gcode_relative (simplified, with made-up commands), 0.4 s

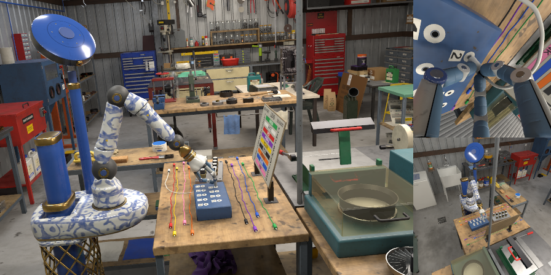R 554 18 1003, 65 1 -76, 76 1 65, 8, tips 0 -18 147, 9 1 143, -8 1 143. Base. Camera 471 -1662 1685, 3 96 -27, 100 -6 -7

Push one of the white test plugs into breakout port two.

G91 G1 X-1.2 Y-0.1 Z-5.2 A0.0 B0.0 C0.0 S7.1
